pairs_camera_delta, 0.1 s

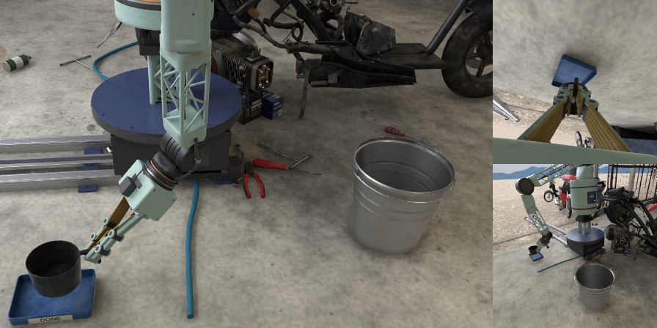R -367 212 1193, -66 74 12, 47 53 -70, 9. Base. Camera 1013, 6 -82 -56

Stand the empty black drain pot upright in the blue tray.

position x=-22 y=+3 z=+3 rotation rx=-0.2 ry=-1.0 rz=-1.2 grip=-9
